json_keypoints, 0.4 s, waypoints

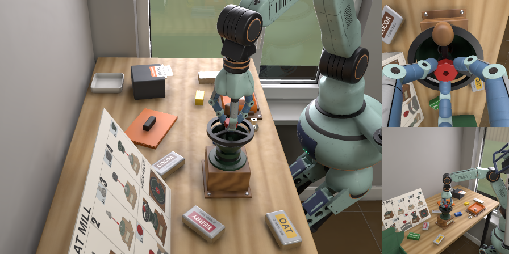R 430 270 196, -1 0 -100, -72 69 1, 26, tips 0 -21 146, 19 10 146, -19 10 146. Base. Camera 725 1061 792, -19 -78 -59, -98 22 3
{"arm": {"points": [430.6, 269.8, 316.0, 446.3, 253.9, 195.9, 413.0, 286.0, 196.2], "thumb": [0.0, -20.7, 145.8], "index": [18.9, 9.9, 146.0], "middle": [-18.7, 10.3, 145.8]}, "base": [0.0, 0.0, 0.000]}

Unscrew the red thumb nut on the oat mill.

{"arm": {"points": [429.2, 269.7, 316.4, 444.2, 267.0, 196.4, 413.3, 272.4, 196.5], "thumb": [0.0, -9.6, 140.9], "index": [4.5, 1.3, 138.6], "middle": [-1.9, 2.1, 137.9]}, "base": [-0.1, 0.0, 0.000]}
